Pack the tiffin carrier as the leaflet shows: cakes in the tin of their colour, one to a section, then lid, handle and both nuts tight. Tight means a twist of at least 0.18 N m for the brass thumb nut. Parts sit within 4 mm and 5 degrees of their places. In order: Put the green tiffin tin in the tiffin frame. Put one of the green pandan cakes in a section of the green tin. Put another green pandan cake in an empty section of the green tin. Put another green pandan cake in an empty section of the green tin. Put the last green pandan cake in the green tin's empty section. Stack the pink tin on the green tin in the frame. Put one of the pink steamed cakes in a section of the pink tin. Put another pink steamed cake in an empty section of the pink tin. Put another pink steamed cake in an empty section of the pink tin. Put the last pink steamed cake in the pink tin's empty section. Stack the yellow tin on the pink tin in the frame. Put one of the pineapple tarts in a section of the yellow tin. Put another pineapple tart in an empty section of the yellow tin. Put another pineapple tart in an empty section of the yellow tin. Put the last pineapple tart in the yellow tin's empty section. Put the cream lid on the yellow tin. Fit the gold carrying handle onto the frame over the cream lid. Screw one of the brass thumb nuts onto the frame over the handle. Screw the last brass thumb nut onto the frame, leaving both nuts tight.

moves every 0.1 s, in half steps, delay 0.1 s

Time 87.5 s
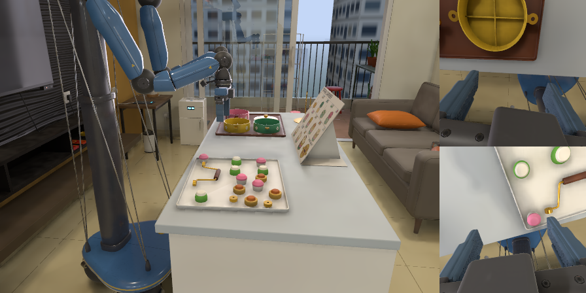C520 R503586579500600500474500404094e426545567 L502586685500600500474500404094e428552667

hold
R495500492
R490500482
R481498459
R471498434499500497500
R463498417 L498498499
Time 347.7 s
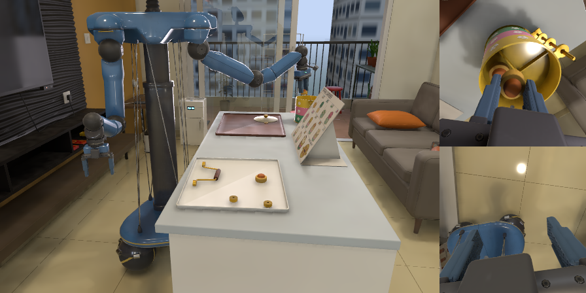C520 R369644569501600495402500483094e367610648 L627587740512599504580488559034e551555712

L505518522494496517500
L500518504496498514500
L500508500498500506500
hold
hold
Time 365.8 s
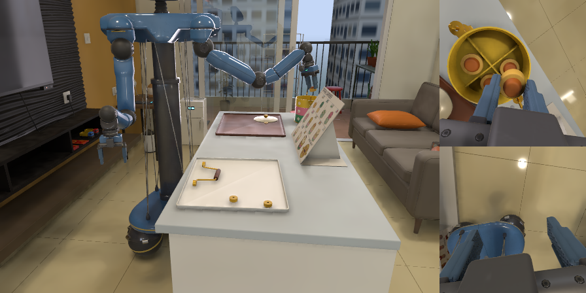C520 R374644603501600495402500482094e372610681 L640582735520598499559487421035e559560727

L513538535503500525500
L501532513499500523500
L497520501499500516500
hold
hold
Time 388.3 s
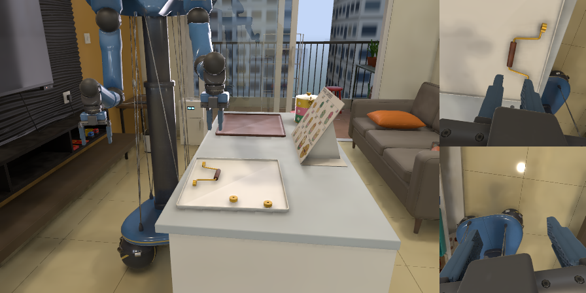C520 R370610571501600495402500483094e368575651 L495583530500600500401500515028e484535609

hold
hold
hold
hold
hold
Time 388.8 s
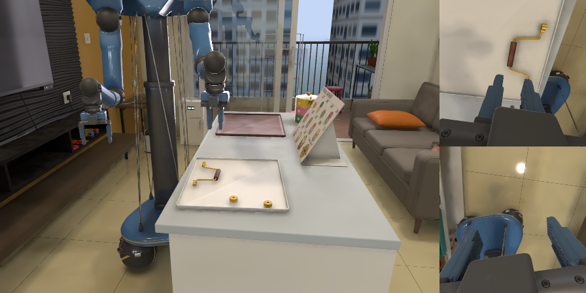C520 R370610572501600495402500482094e368575651 L495583531500600500401500515028e484535609

hold
hold
hold
R500502500 L499502502
R500512500e500512500 L500512500e500512500
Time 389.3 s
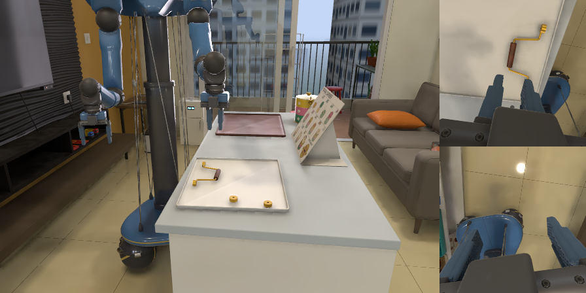C520 R370610572501600495402500482094e368575651 L495583530500600500401500515028e484535609

R500526500e500528500 L500526500e500528500
R500538500e500540500 L500538500e500538500
R500546500e499542502 L500548500e500542500
R500550500e501542503 L500550500e500542500
R499548502e501542503 L500546500e500542500
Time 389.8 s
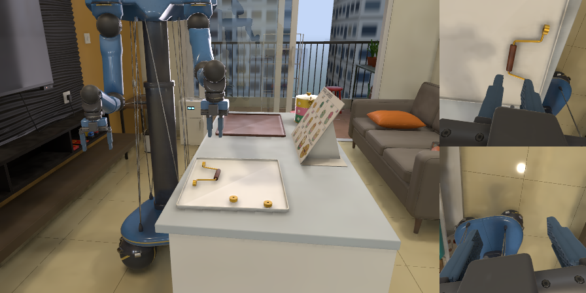C520 R370620572501600495402500482094e368585651 L495593530500600500401500515028e484545609

R499542502e500542500 L500540500e500542500
R500538500e500542500 L500538500e500542500
R500538500e500542500 L500538500e500542500
R500542500e500542500 L500542500e500542500
R500542500e500542500 L500542500e500542500
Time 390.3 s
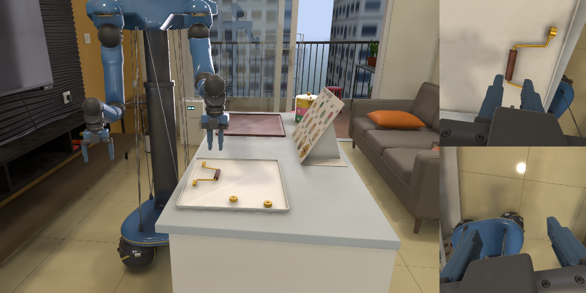C520 R370631572501600495402500482094e368597651 L495604530500600500401500515028e484556609

R500540500e500542500 L499540502e500542500
R500538500e500540500 L499538502e500542500
R500538500e500540500 L500540500e500540500
R502534501e501540498 L502534501e500540500
R502522501e499536497 L502522501e501534498
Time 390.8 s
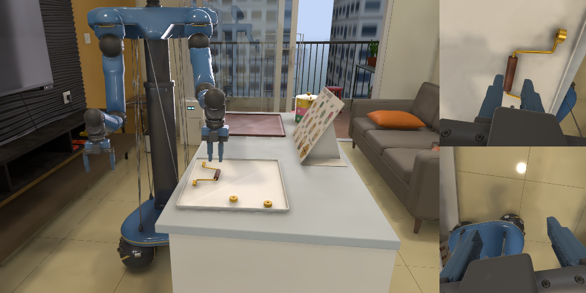C520 R370643572501600495402500482094e368608651 L495616530500600500401500515028e484568609

R500508500 L500508500
hold
hold
R499502502
hold
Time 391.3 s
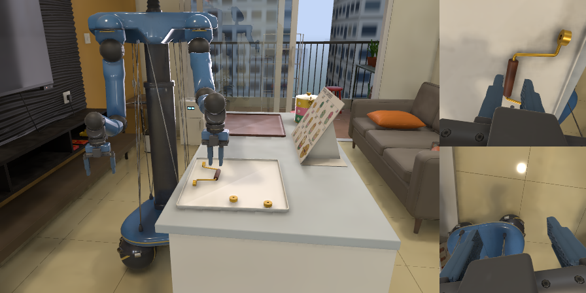C520 R370644572501600495402500482094e368610651 L495617530500600500401500515028e484570609

L500502500
L501510498
L501518498
L503528499
L503536499
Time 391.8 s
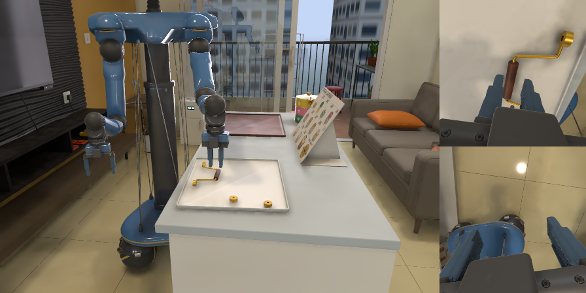C520 R370645572501600495402500482094e368610651 L495620530500600500401500515028e484570609

L501540498
L500538500500500500472
L499532502
L500522500
L500510500
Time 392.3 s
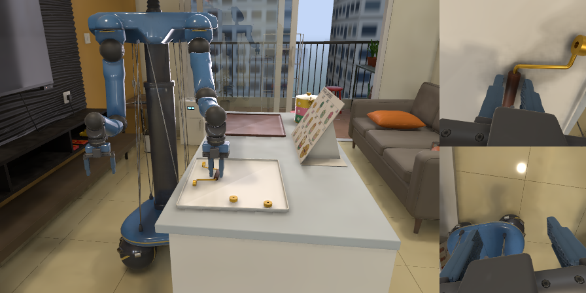C520 R370645572501600495402500482094e368610651 L495630530500600500401500515018e484570609

hold
hold
hold
hold
L501496503
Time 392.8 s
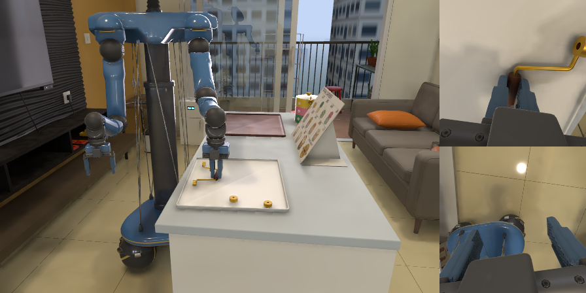C520 R370645572501600495402500482094e368610651 L495630530500600500401500515017e484569609

L506484509
L526476531497500493500
L544474557497500486500
L558472577497500482500
L567468585499500480500
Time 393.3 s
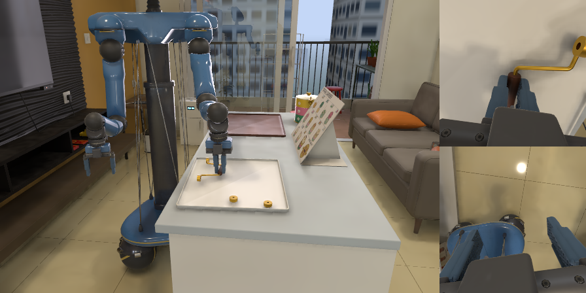C520 R370645572501600495402500482094e368610651 L502625538507600498401507515017e485583619

L570470587498498477500
L570470587496498476500
L568470586493498477500
L569468585492498476500
L570468587492498476500
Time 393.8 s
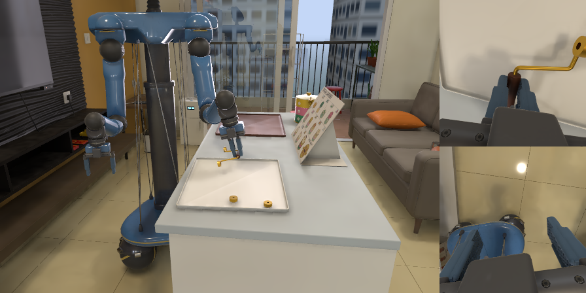C520 R370645572501600495402500482094e368610651 L521617561527596492405528513017e487597637

L570468587495498475500
L570468587501498477500
L570468587503498481500
L569468589505498482500
L568468591505498482500
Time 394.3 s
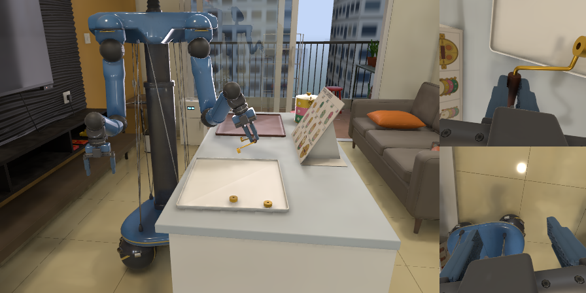C520 R370645572501600495402500482094e368610651 L541609584546588489412547511017e488604652

L569468589505498482500
L569468589505500482500
L567466588502500482500
L567466588500498481500
L568466586500498478500
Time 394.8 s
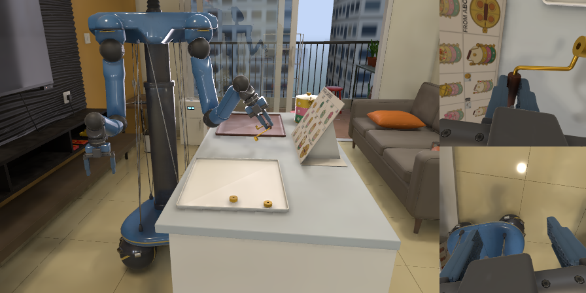C520 R370645572501600495402500482094e368610651 L560600608560580491421560511017e490607663

L567466588498500477500
L567466588497500479500
L567466588499498480500
L567466588500498478500
L568466586498498477500
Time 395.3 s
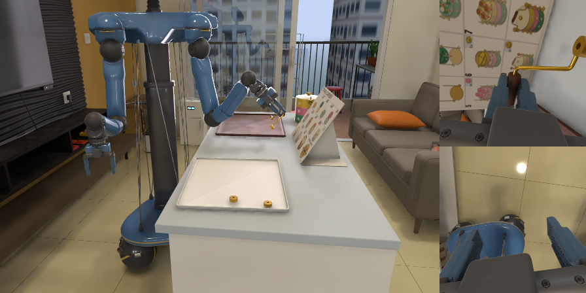C520 R370645572501600495402500482094e368610651 L579592632574567490434574509017e491609673

L565466587497498479500
L567464588497500479500
L567464588498500477500
L565466587500498478500
L565466587499498480500
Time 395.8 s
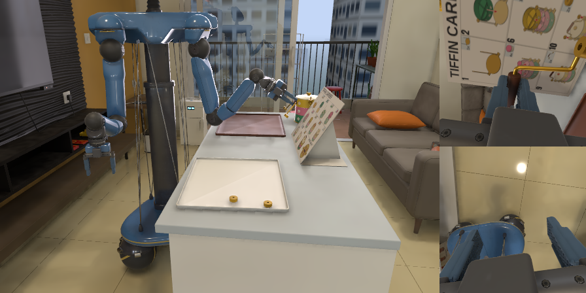C520 R370645572501600495402500482094e368610651 L598583655585551488450586507017e494609679

L565464587497500479500
L565464587498500477500
L565466587498498477500
L567464588497498479500
L565464587499498480500
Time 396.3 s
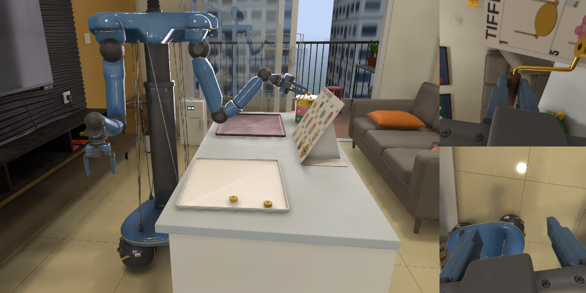C520 R370645572501600495402500482094e368610651 L616574678594533488467594504017e503607686

L565464587499498480500
L564464589497500479500
L564464589497500479500
L563464588497498479500
L556468576498498477500
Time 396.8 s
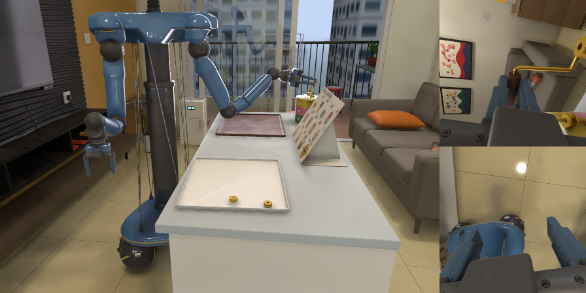C520 R370645572501600495402500482094e368610651 L634564702598515487485599501017e515601695

L547476563498500477500
L539498554497500482500
L531518544499498487500
L518528524499498490500
L506526509500500493500
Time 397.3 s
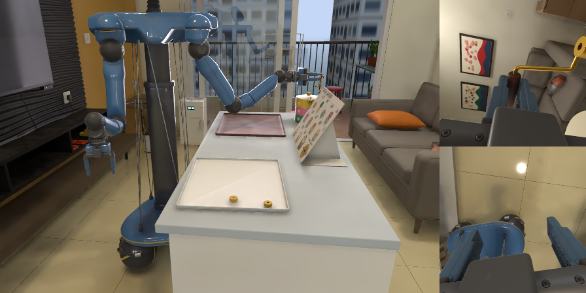C520 R370645572501600495402500482094e368610651 L646564717599498488502600499017e519598700

L502518501
hold
hold
hold
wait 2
L498496499
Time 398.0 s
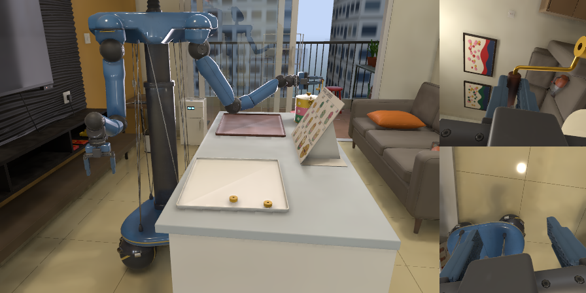C520 R370645572501600495402500482094e368610651 L646567717599496488504600499017e518598700

hold
L498498499
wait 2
B497498500
B487492500
B475484500
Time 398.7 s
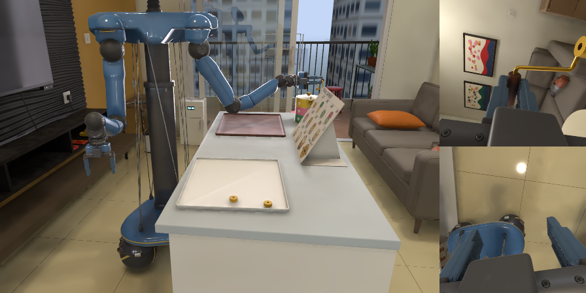C520 R369645572501600495402500482094e366610653 L646567718599496488503600499017e516598702

B467479500
B467479499
B474483499
L504502493500500500500 B486491500
hold
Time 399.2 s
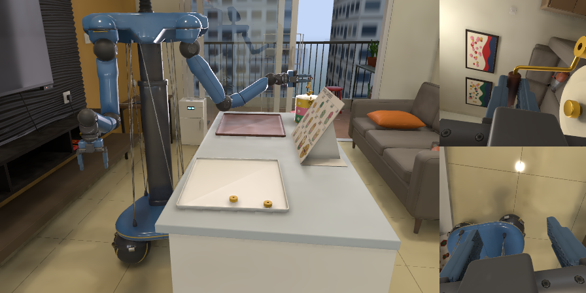C520 R355644587502600494402501483094e354610665 L631565733599496487504600498017e504599715

hold
hold
hold
hold
hold
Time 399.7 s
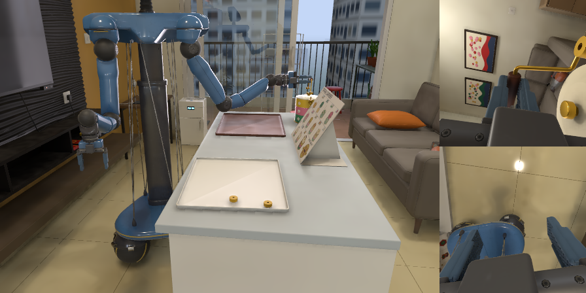C520 R357645586501600495402500483094e354610665 L633567731599496488504600499017e505599714

hold
hold
hold
hold
hold
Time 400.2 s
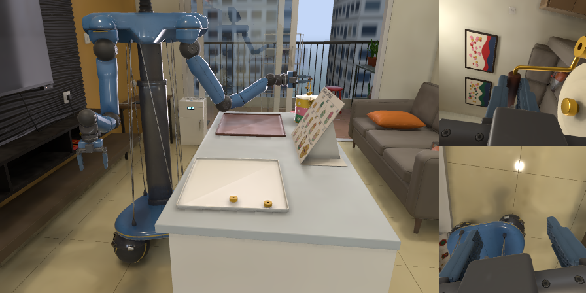C520 R357645586501600495402500483094e354610665 L633567731599496488504600499017e505599714

hold
hold
hold
hold
hold
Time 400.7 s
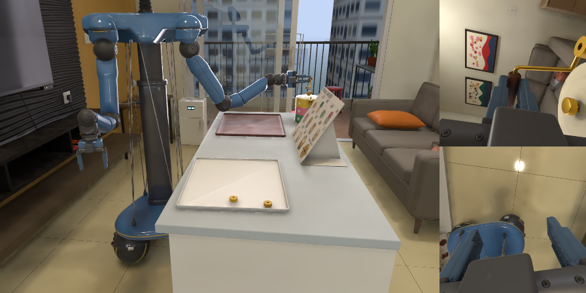C520 R357645586501600495402500483094e354610665 L633567731599496488504600499017e505599714

hold
hold
hold
L501508498499498497500
L503516499499496494500
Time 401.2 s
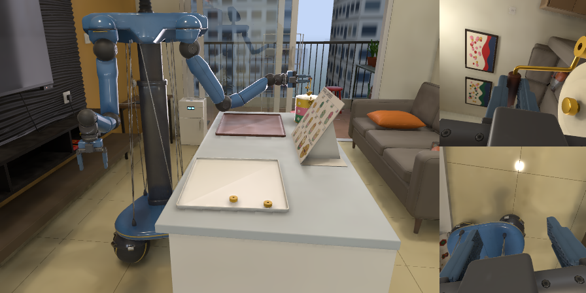C520 R357645586501600495402500483094e354610665 L633567731599495488505600498017e504599714

L502518501500498496500
L500514500
L499508502
hold
hold
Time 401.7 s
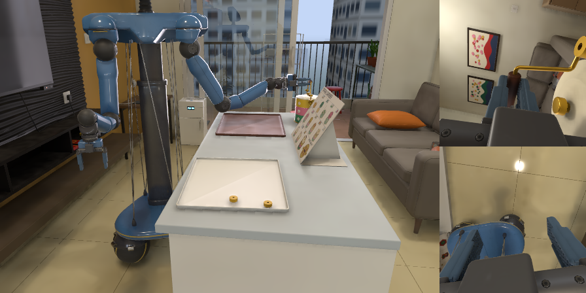C520 R357645586501600495402500483094e354610665 L634571731599494489506600499017e503599713

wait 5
L497500501
L497504501
L500508500
L500510500
L500510500
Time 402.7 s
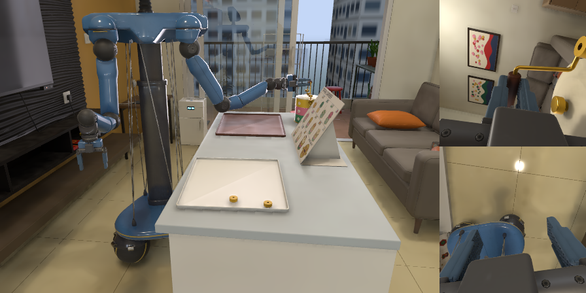C520 R356645586501600495402500483094e354610665 L633571731599493489507600499017e503600713

L500514500
hold
hold
L502502501
L502488501
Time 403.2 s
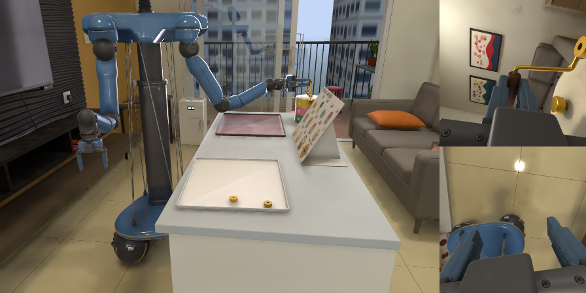C520 R356645586501600495402500483094e354610665 L633571731599492489508600499017e503600713

L502476501
L500468500
L498478499
hold
hold
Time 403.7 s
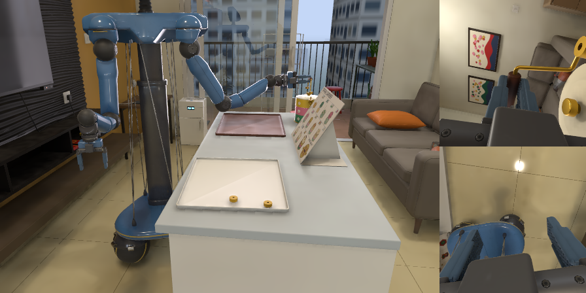C520 R357645586501600495402500483094e354610665 L633567731599494489506600499017e504599714

hold
hold
hold
L497506501
L499516502499500497500
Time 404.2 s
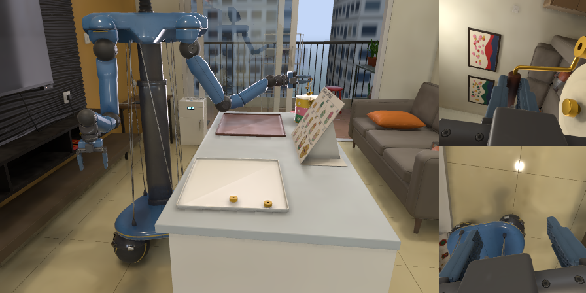C520 R357645586501600495402500483094e354610665 L633567731599494489506600499017e504599714

L499518502
L500512500
L500506500
hold
hold
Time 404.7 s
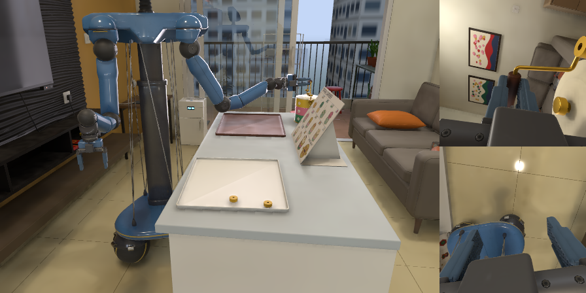C520 R357645586501600495402500483094e354610665 L633571731599492489507600498017e503600714

hold
L500502500
L500506500
L498508499
L498508499
L500510500
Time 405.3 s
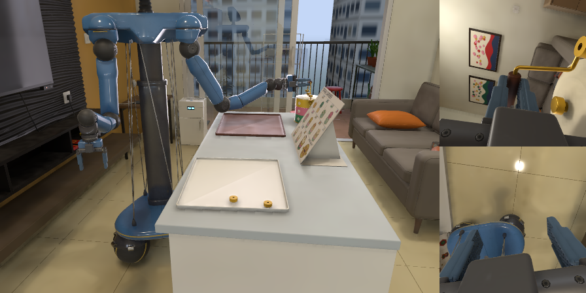C520 R357645586501600495402500483094e354610665 L633572731599492489508600498017e503600713

L500508500
hold
L499500502
hold
hold
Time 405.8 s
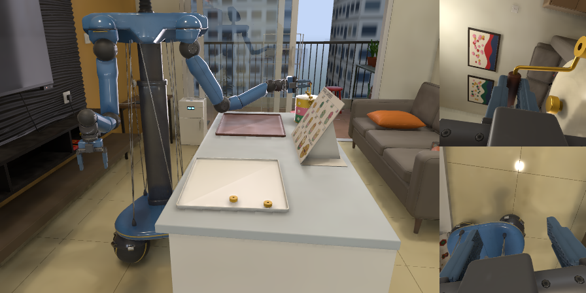C520 R357645586501600495402500483094e354610665 L633573731599492489507600498017e502600713

L500502500
L500508500
L500510500
L497508501500500500515
L497504501
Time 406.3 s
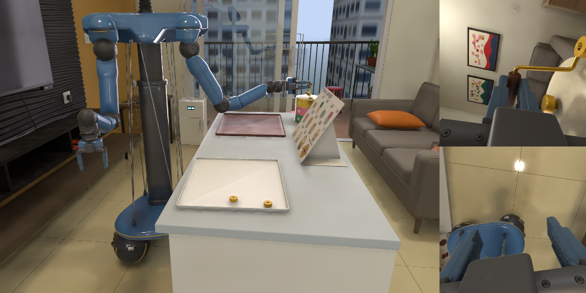C520 R357645586501600495402500483094e354610665 L633575731599492489507600498017e502600713

hold
hold
hold
hold
hold
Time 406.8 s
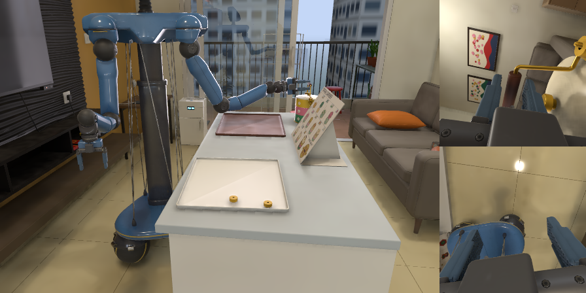C520 R357645586501600495402500483094e354610665 L633576731599492489507600498032e502600713

hold
L490500501
L477500502
L457500504
L446498503
L453498503
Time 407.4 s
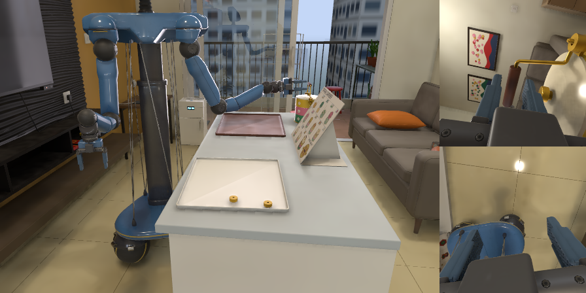C520 R357645586501600495402500483094e354610665 L625576732599493489507600498032e495604712

L468498501500500500506
L481502493498498503500
L485508479496496507500
L477512454492492509500
L463516436487488513500
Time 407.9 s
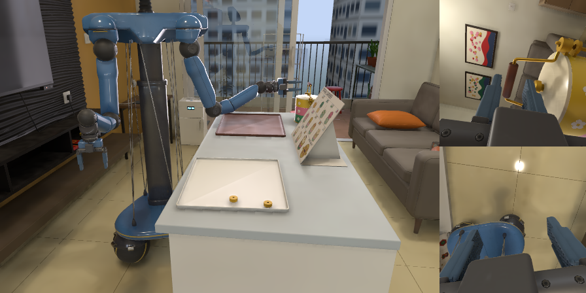C520 R357645586501600495402500483094e354610665 L618577728600497493503600495038e488607708

L452518419485484516500
L449520413484484518500
L447522412484484518500
L446524413483482520500
L446524413483482520500
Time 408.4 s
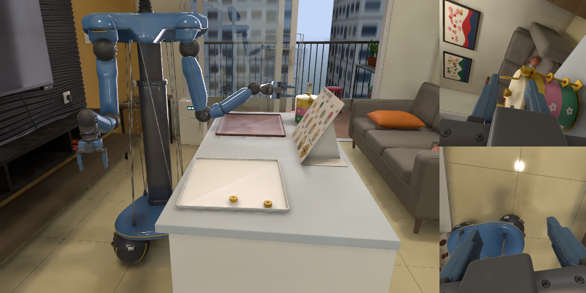C520 R357645586501600495402500483094e354610665 L603583704599514507487597479038e474611699

L446522413483482520500
L447524412483482520500
L447524412483482520500
L446524411483482520500
L447524409483484520500
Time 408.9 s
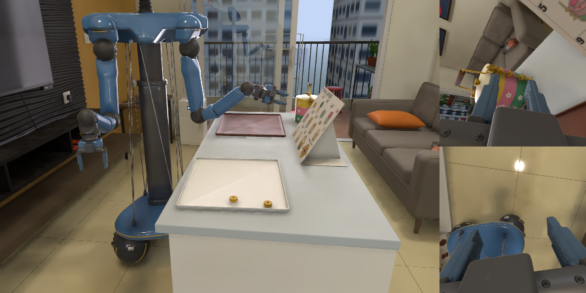C520 R357645586501600495402500483094e354610665 L587589680592534520476589461038e470611695

L447524409483484520500
L447524409482484521500
L446526406482484521500
L446526406483484520500
L444524405479484518500
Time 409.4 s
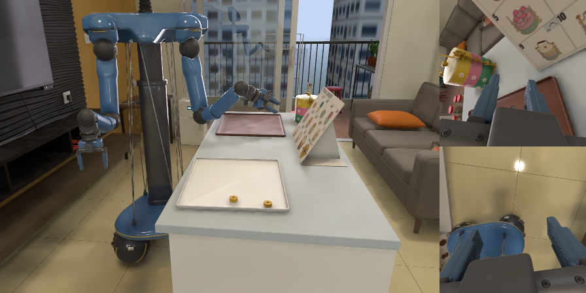C520 R357645586501600495402500483094e354610665 L571596656581553527469576443038e475609685

L444522405478484517500
L447524404476484515500
L445524403476484515500
L444524402474486514500
L445522403473488513500
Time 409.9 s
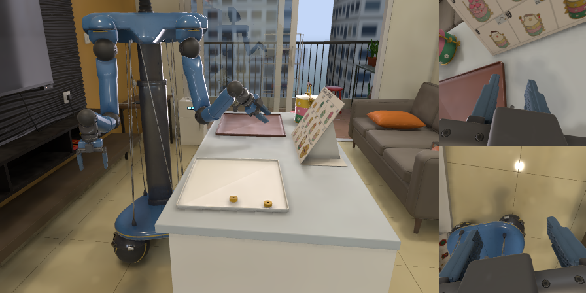C520 R357645586501600495402500483094e354610665 L555602630569568525471557423038e478606672

L447522402469488516500
L445522401468488517500
L443522400468490517500
L443522400468490517500
L443522400467490522500
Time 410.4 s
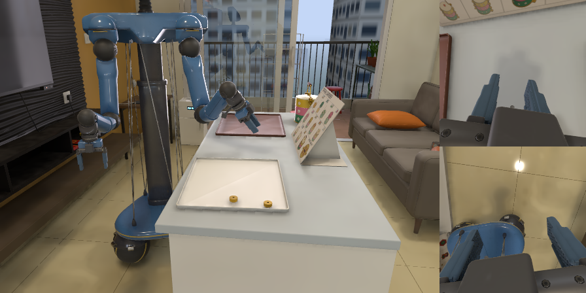C520 R357645586501600495402500483094e354610665 L539608604556582510475528407038e478601660

L443522400470492524500
L442522401477492528500
L440522400482492531500
L439520402486490534500
L438518404488490533500
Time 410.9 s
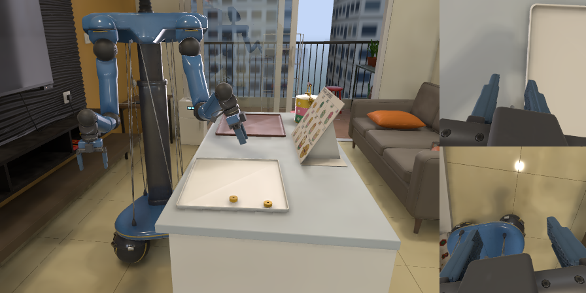C520 R357645586501600495402500483094e354610665 L522614578532595498481504402038e479593647

L440518405490490534500
L440518405491490532500
L446516411493488529500
L452514422495488526500
L466508445501492520500
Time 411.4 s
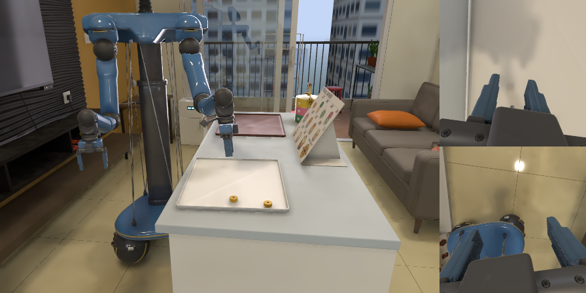C520 R357645586501600495402500483094e354610665 L506619554507600496492496400038e480578632

L479504470507496514500
L490500486506498509500
hold
hold
hold
